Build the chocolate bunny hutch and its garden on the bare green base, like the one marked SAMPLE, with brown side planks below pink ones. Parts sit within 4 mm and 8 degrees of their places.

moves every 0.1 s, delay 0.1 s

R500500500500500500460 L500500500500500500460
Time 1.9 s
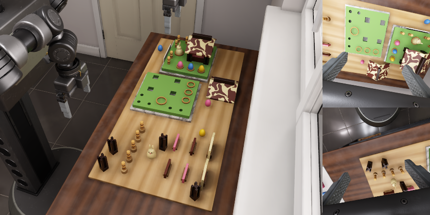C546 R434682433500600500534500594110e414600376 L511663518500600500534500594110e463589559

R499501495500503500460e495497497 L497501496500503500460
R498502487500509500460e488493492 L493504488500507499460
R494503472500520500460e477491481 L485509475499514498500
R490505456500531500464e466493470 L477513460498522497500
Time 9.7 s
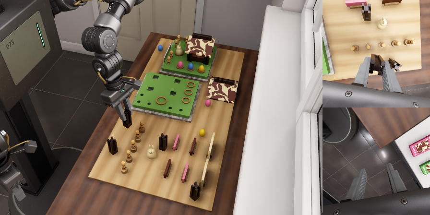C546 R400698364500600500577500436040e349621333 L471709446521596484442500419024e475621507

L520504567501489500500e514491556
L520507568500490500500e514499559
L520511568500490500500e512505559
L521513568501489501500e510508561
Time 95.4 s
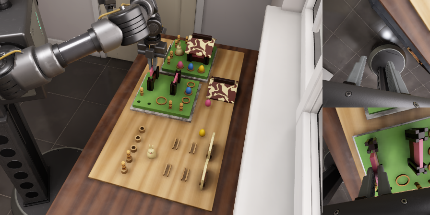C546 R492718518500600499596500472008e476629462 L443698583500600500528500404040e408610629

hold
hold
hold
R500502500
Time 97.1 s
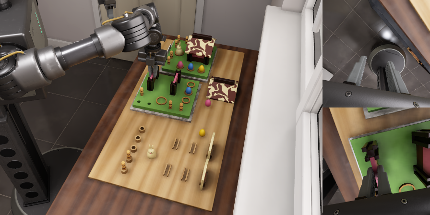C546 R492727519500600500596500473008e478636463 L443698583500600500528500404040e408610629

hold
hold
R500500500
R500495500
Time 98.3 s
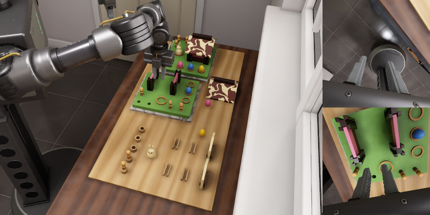C546 R500715498500600501596500473023e480625446 L443698583500600500528500404040e407610629

R524492435
R524494435
R524496435
R525497434
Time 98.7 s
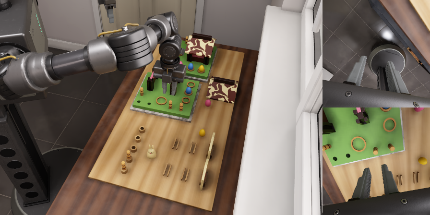C546 R509712473500600500596500472023e480623425 L443698583500600500528500404040e407610629

R525497434500501500500
R525498434e491497462
R525499434
R525500435
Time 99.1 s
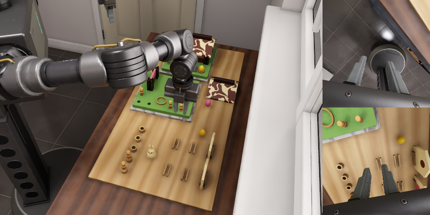C546 R519711447500600500596500471023e477622408 L443698583500600500528500404040e408610629

R524502435
R524503434
R524505435
R523508439
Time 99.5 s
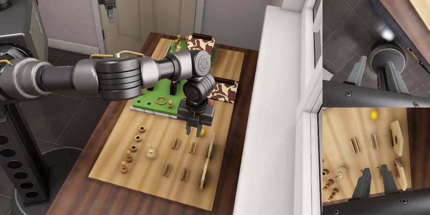C546 R528712422500600500596500471023e475624398 L443698583500600500528500404040e408610629

R521510446500501499500e503518494
R516512457
R510513472
R505510486499500500500
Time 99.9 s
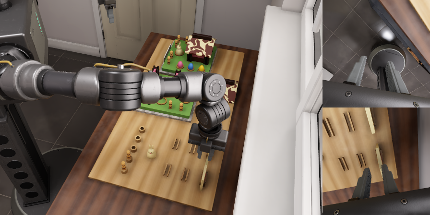C546 R536716403500600501595500470023e475630395 L443698583500600500528500404040e408610629

R502505496
hold
hold
hold
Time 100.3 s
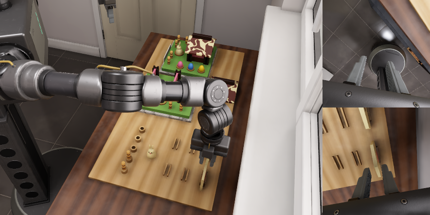C546 R537718401500600500595500470023e476632396 L443698583500600500528500404040e408610629

R500505500
R500511501
R499520501e502518496
R499524501e503519498
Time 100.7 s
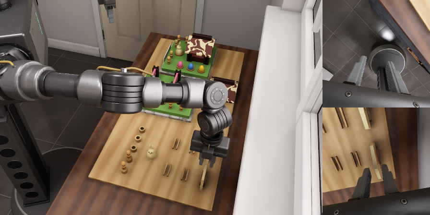C546 R537720401500600500595500470023e476633396 L443698583500600500528500404040e408610629

R500522499e502516498
R500515500500500500486
R500507500
hold
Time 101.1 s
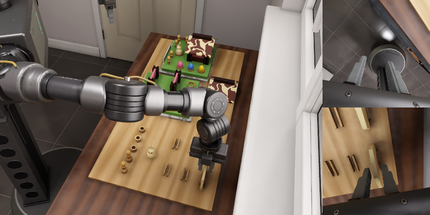C546 R537728401500600500595500470023e477639395 L443698583500600500528500404040e408610629

hold
R500498500
R500485500
R499469502
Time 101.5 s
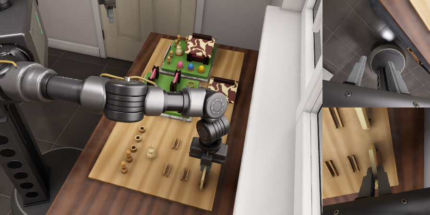C546 R536728401500600500595500470008e477639395 L443698583500600500528500404040e408610629

R497454509500503500500
R493450519500508500500
R489453533500514500500
R485460545500519500500e494471506
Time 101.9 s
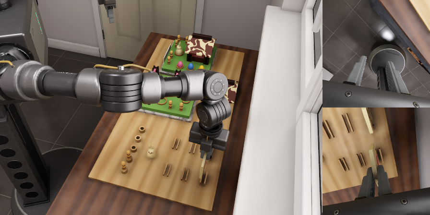C546 R535711405500600500593500464008e476631395 L443698583500600500528500404040e408610629

R482469553500523500500e495470511
R480476557500524500500e496473515
R479481560500525500500e498477519
R479484561501526500500e501483522
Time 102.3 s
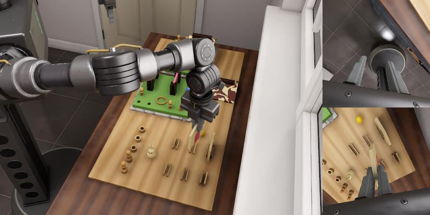C546 R528700426501600500579499438008e473620398 L443698583500600500528500404040e408610629

R479488561501526501500e502484527
R479491560501526501500e503488529
R479493562500527500500e503488534
R479495563500527500500e503491536
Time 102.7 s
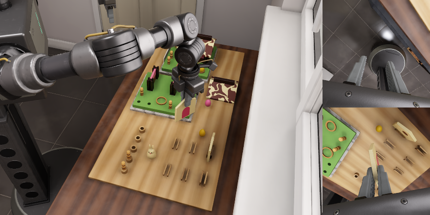C546 R520695449500600500553500415008e474613408 L443698583500600500528500404040e408610629

R479497562500526500500e504496538
R479500562501527500500e503495541
R479502561501527500500e502497543
R479505560500527500500
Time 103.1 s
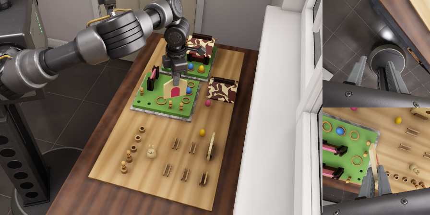C546 R512695473501600500520500402008e475611423 L443698583500600500528500404040e408610629

R479509561500526501500e502508547
R480513559500525500500e500508548
R483517551501522500500e499510542
R486520541501518500500
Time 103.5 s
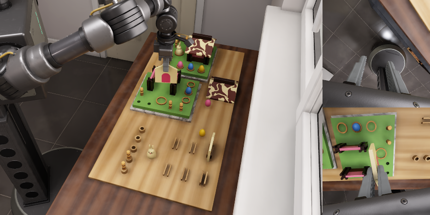C546 R504698496500600499486499401008e476612441 L443698583500600500528500404040e408610629

R491519525501511500500
R496515512500505500500
R499509503500502500500
hold
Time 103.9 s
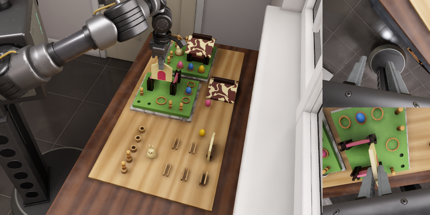C546 R501705505500600500473500404008e476617451 L443698583500600500528500404040e408610629

hold
hold
hold
R500503500501500500500
R500507500
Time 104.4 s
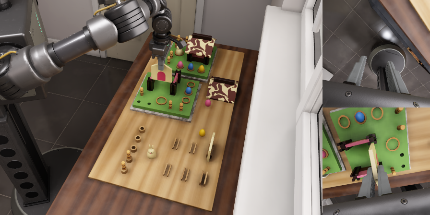C546 R501706505500600500472500404008e476618451 L443698583500600500528500404040e408610629

R500512500
R500517500
R500526500
R500532500
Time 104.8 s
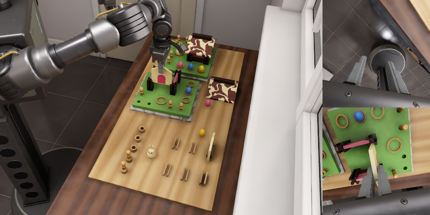C546 R501711505500600501472501404008e477621451 L443698583500600500528500404040e408610629

R500528499
R500520499
R499509499
R499503500
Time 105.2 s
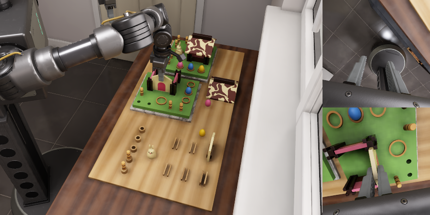C546 R501721505500600501472501404008e479628452 L443698583500600500528500404040e408610629

hold
R500500500
hold
R500500500500500500511
hold
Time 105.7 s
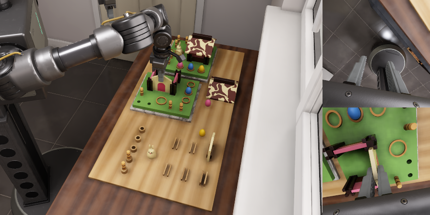C546 R501721505500600501472501404008e480629452 L443698583500600500528500404040e408610629

hold
hold
R500491500
R500476499
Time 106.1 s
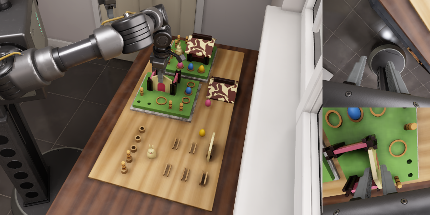C546 R501721505500600501472501404019e480629452 L443698583500600500528500404040e408610629

R498465494500500500506
R494465486
R489475471
R484485454500501500500e500482451
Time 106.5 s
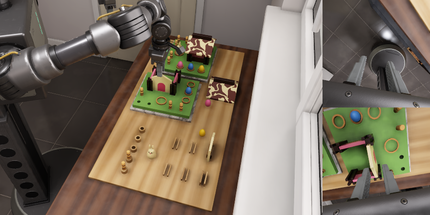C546 R500709502500600501472501404025e478622448 L443698583500600500528500404040e408610629

R480494442
R478501438
R478506438
R477509438
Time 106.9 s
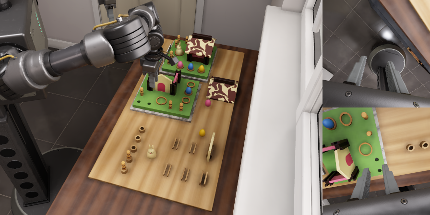C546 R492708481501600501472501404025e478617427 L443698583500600500528500404040e408610629

R478511440e491505442
R478513440e488507444
R478515439499501501500e485509444
R478517440e482512443
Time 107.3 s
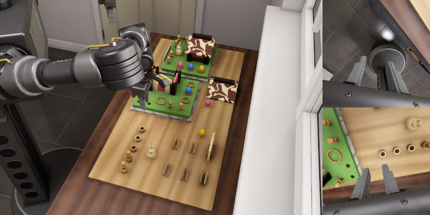C546 R484712457501600501472501404025e475619404 L443698583500600500528500404040e408610629

R478519440
R478520442
R480522445
R482523452
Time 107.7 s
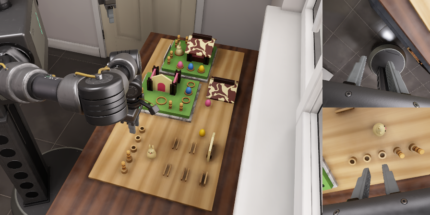C546 R475719434500600501471500404025e467625382 L443698583500600500528500404040e408610629

R487521465500501500500
R492516479
R497510491
R499505497
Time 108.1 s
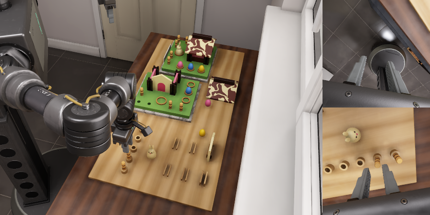C546 R471727422500600501470501405025e459633368 L443698583500600500528500404040e408610629

hold
hold
hold
R500504500
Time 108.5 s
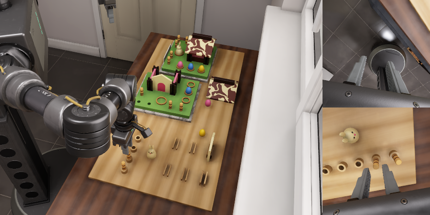C546 R471728422500600501470500405025e459634367 L443698583500600500528500404040e408610629

R501509501
R501515501e505505504
R501519500
R500517499
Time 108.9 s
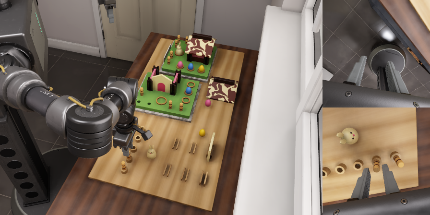C546 R471732422500600500470500405025e460636368 L443698583500600500528500404040e408610629

R500512500500500500487
R500505500
hold
hold
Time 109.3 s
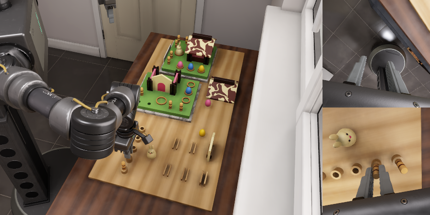C546 R471736422500600500470500405013e461638369 L443698583500600500528500404040e408610629

R500498500
R500486500
R500473502
R502463510500501499500
R505463522499502500500
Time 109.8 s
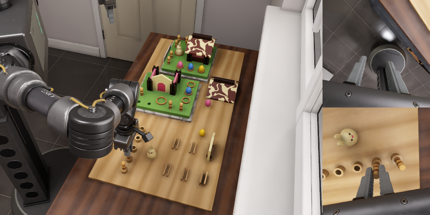C546 R471731422500600500470500405013e460636368 L443698583500600500528500404040e408610629

R510469540499504500500e521471537
R515477555500505500500e529474554
R517486564500506500500e532481561
R518493566500507500500e530488564
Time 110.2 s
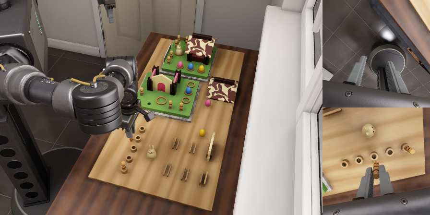C546 R474719435501600500466500406013e466625380 L443698583500600500528500404040e408610629

R517499565500507501500e526494565
R516503565501507500500
R517507566501507500500
R516511564500507500500
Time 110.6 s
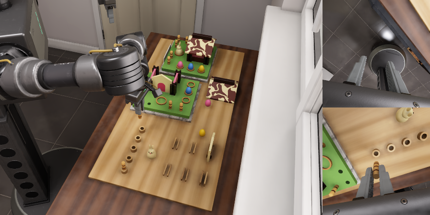C546 R481717460500600500457500410013e477622405 L443698583500600500528500404040e408610629

R515516557500506500500
R512519547501505499500
R508519529501503499500
R504516515
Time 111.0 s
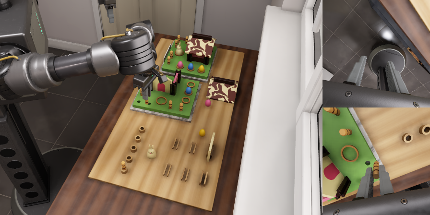C546 R487723483500600499450499414013e482628428 L443698583500600500528500404040e408610629

R502509504
hold
hold
hold
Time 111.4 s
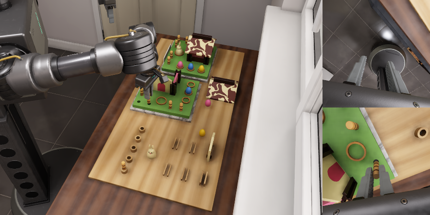C546 R488727487500600500449500414013e483631432 L443698583500600500528500404040e408610629

R500503499
R501506499
R501509499e501504501
R500510500e501504502
R500511500e501504502
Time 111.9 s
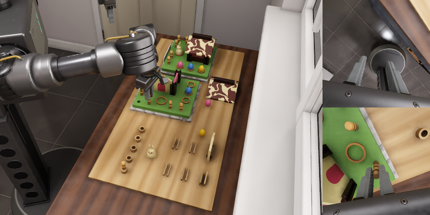C546 R488729486500600500449500414013e483632432 L443698583500600500528500404040e408610629

R500510501e502507500
R500506500e501505500
Re500501500
hold
